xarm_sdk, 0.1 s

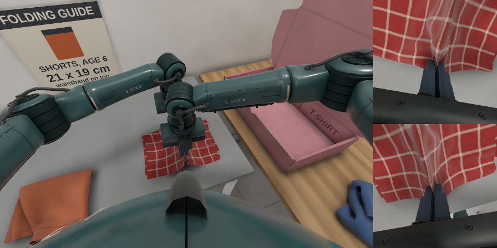R 392 8 846, 1 -2 -100, 22 -98 2, 2. L 513 39 846, 1 -1 -100, -24 97 -1, 3. Base. Head 0 50. Camera 106 0 1313, 64 0 -76, 0 -100 0
right.set_servo_cartesian([392.4, 8.3, 845.6, 179.0, -0.4, 12.7])
right.set_gripper_position(19)
left.set_servo_cartesian([512.9, 38.5, 845.5, -179.5, 0.4, -166.4])
left.set_gripper_position(21)
base.move(0.0, 0.0, 0.0)
head.move(0.0, 49.9)

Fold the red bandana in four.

right.set_servo_cartesian([392.4, 8.3, 855.6, 179.0, -0.4, 12.7])
right.set_gripper_position(24)
left.set_servo_cartesian([512.9, 38.5, 855.5, -179.6, 0.3, -166.3])
left.set_gripper_position(27)
